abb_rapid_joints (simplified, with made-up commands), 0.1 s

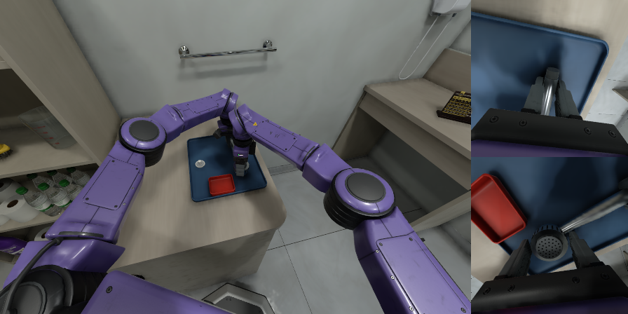R joints 92 -15 82 43 65 104 -74, 550 119 45, 0 0 -100, 99 14 0, 68. L joints 98 17 61 43 93 88 24, 680 193 23, 5 -8 -100, 49 -87 9, 24. Torso joints 630. Base. Head 16 48. Camera 126 22 565, 65 18 -74, 27 -96 0
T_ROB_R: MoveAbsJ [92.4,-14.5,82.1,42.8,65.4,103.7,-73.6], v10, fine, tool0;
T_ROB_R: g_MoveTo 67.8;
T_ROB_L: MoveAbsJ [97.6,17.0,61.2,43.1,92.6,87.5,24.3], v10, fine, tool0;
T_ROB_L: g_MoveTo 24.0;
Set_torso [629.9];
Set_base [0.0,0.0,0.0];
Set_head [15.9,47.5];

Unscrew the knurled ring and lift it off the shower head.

T_ROB_R: MoveAbsJ [90.9,-14.5,85.4,42.7,60.8,105.6,-38.9], v150, fine, tool0;
T_ROB_L: MoveAbsJ [97.6,16.9,61.2,43.1,92.6,87.5,24.5], v10, fine, tool0;
T_ROB_L: g_MoveTo 15.9;
Set_head [15.8,47.5];
